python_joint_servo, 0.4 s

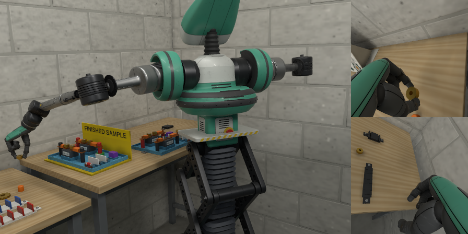R joints 122 87 -122 129 -119 60 -130, 436 -303 191, 0 0 -100, 100 -1 0, 24, tips 15 20 124, 15 74 126, 7 44 74, -10 40 66, -22 39 59. L joints 100 115 -112 86 55 -50 59, 241 771 94, 1 1 -100, -32 -95 -2, 12, tips 16 -27 124, 16 -62 126, 6 -45 62, -10 -43 55, -22 -42 51. Torso joints 328. Base. Camera -1193 642 502, 91 -36 -20, -37 -93 -3
right.servo_j([2.123, 1.523, -2.127, 2.250, -2.069, 1.056, -2.266])
right.gripper.move(0.024)
right.move_thumb(0.015, 0.020, 0.124)
right.move_index(0.015, 0.074, 0.126)
right.move_middle(0.007, 0.044, 0.074)
right.move_ring(-0.010, 0.040, 0.066)
right.move_little(-0.022, 0.039, 0.059)
left.servo_j([1.743, 2.006, -1.952, 1.495, 0.961, -0.864, 1.030])
left.gripper.move(0.012)
left.move_thumb(0.016, -0.027, 0.124)
left.move_index(0.016, -0.062, 0.126)
left.move_middle(0.006, -0.045, 0.062)
left.move_ring(-0.010, -0.043, 0.055)
left.move_little(-0.022, -0.042, 0.051)
torso.move(0.328)
base.move(0.000, 0.000, 0.000)

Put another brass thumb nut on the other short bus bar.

right.move_little(-0.021, 0.039, 0.059)
left.servo_j([1.722, 1.887, -1.900, 1.609, 0.928, -0.974, 1.135])
left.gripper.move(0.000)
left.move_thumb(0.017, -0.039, 0.121)
left.move_index(0.017, -0.051, 0.122)
left.move_ring(-0.010, -0.044, 0.055)
left.move_little(-0.021, -0.041, 0.051)
